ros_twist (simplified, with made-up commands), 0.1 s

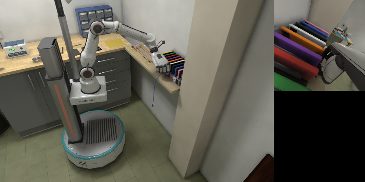R 671 -80 926, 17 3 -99, 27 -96 2, 0, tips 24 52 155, 26 83 157, 9 64 89, -14 61 80, -31 60 72. Base. Camera 232 -1282 1728, 14 78 -61, 98 -18 -1

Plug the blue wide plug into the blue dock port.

twist: {linear: {x: 0.000, y: 0.000, z: 0.000}, angular: {x: 0.00, y: 0.00, z: 0.00}}
gripper: {position: 0.000}
thumb: {thumb_x: -0.003, thumb_y: -0.038, thumb_z: 0.019}
index: {index_x: -0.007, index_y: 0.033, index_z: 0.019}
middle: {middle_x: 0.000, middle_y: 0.000, middle_z: 0.000}
ring: {ring_x: 0.000, ring_y: 0.000, ring_z: 0.000}
little: {little_x: 0.000, little_y: 0.000, little_z: 0.000}
cmd_vel: {linear: {x: 0.000, y: 0.000}, angular: {z: 0.00}}
